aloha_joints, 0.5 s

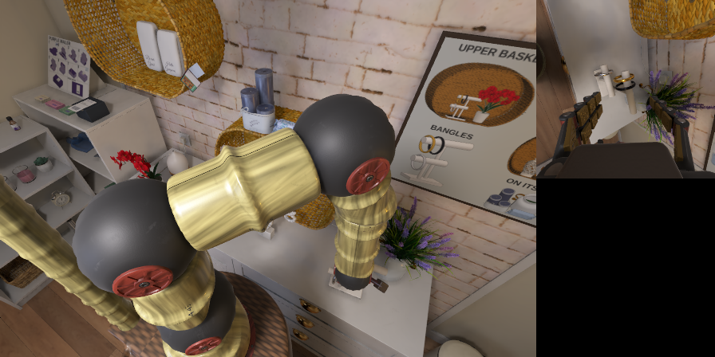R joints 42 -3 69 102 -50 -26 -72, 441 -240 319, 57 -6 -82, 81 -11 57, 94. Torso joints 535. Base. Camera -44 -173 1113, 63 33 -70, 46 -89 0
[0.728, -0.060, 1.208, 1.783, -0.871, -0.453, -1.263, 0.71, 0.535, 0.000, 0.000, 0.000]

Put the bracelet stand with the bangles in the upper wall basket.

[0.871, 0.103, 1.656, 1.425, -0.657, -0.970, -1.637, 0.35, 0.536, 0.000, 0.000, 0.000]
